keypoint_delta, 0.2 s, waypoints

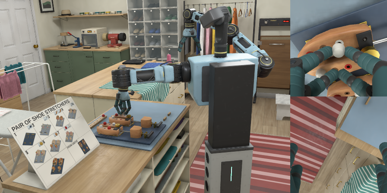R 272 309 1903, -1 100 1, -100 -1 -9, 112, tips 19 -66 131, 19 66 131, -19 66 131, -19 -66 131. L -171 635 1665, -10 99 -10, 73 0 -68, 14, tips 18 15 131, 19 -15 131, -19 -7 128, -19 6 128. Base. Camera 1605, -2 31 95, 100 5 0

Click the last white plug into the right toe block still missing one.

R500500500i500500500m500500500r500500500 L500514499491500511509500493t500491496i500514495m500504498r500497498 B500500500
